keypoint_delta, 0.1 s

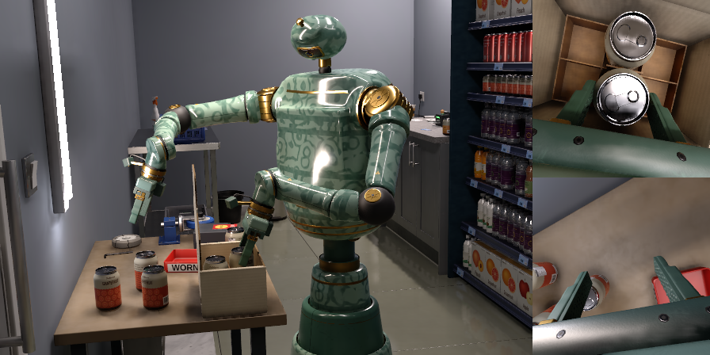R -384 423 1808, -38 92 4, 11 0 99, 80. L -82 506 1634, -39 92 -5, -14 0 99, 64. Base. Camera 1417, -1 18 98, 100 4 0

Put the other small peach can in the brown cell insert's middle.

R500500500 L501515500500500490497500510 B500500500
